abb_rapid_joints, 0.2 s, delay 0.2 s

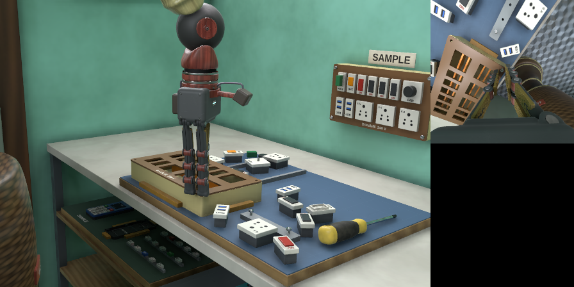R joints -3 4 38 105 0 32 -144, 489 28 83, 1 0 -100, -54 -84 -1, 15. Torso joints 218. Camera 304 -818 380, 24 94 -25, 97 -24 2
MoveAbsJ [-3.3,4.0,38.3,105.2,0.4,31.9,-144.3], vmax, fine, tool0;
g_MoveTo 15.0;
Set_torso [217.5];

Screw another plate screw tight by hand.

MoveAbsJ [-3.2,4.2,38.5,105.1,0.3,31.6,-144.3], vmax, fine, tool0;
g_MoveTo 8.0;
